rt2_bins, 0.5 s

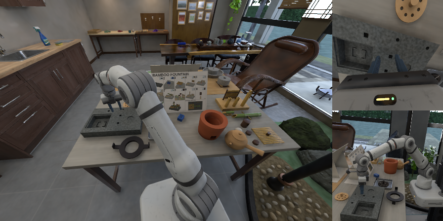R 629 305 104, 0 0 -100, 15 -99 0, 42. Base. Camera 3 128 606, 71 -19 -68, -27 -96 0

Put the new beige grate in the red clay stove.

0 205 94 112 128 128 124 157 129 128 128
